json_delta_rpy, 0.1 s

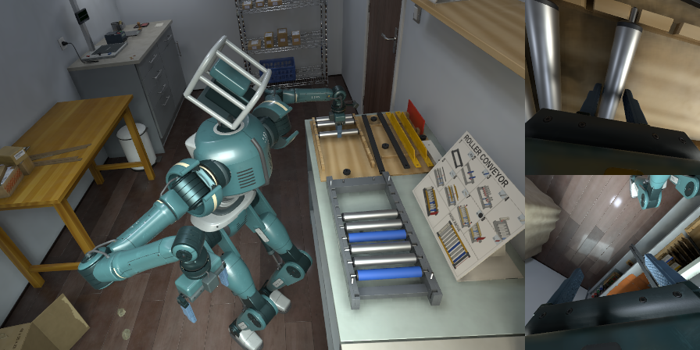R 279 -420 202, 0 0 -100, 0 100 0, 110. L 80 673 35, 1 1 -100, 59 -81 0, 39. Base. Camera 770 -695 972, -53 59 -61, 79 60 -12

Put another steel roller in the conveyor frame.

{"left": {"grip": 0.00}}
